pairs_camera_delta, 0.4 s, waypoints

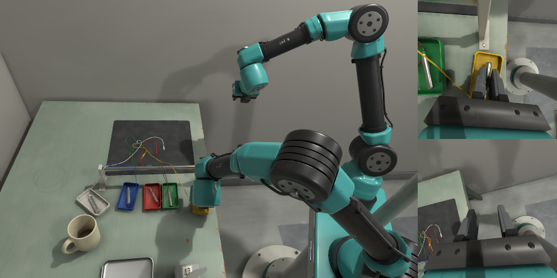R 131 -178 1127, -13 16 98, 99 5 13, 40. L -24 205 1003, -9 21 97, 99 10 7, 10. Camera 896, 12 -70 -71

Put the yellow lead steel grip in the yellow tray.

R: position x=+0 y=+0 z=+0 | L: position x=-2 y=+8 z=+12 rotation rx=+0.0 ry=+0.1 rz=+0.1 grip=+15
